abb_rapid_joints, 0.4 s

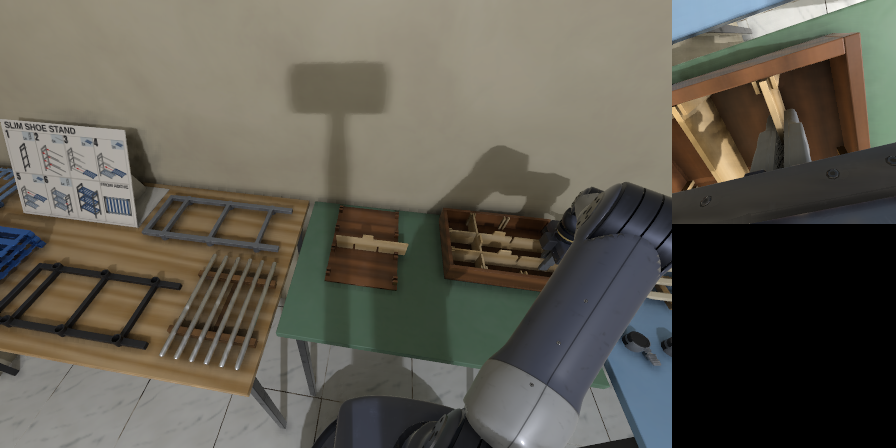R joints 33 64 52 0 64 57, 569 -329 40, 0 0 -100, -100 1 0, 4. Torso joints 473. Base. Camera 20 164 718, 67 10 -74, 15 -99 0
MoveAbsJ [32.9,63.8,51.7,0.0,64.2,57.4], vmax, fine, tool0;
g_MoveTo 4.4;
Set_torso [473.2];
Set_base [0.0,0.0,0.0];

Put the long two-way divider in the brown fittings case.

MoveAbsJ [33.0,64.3,51.2,0.3,64.5,57.2], vmax, fine, tool0;
g_MoveTo 0.0;
Set_base [0.1,0.0,0.0];
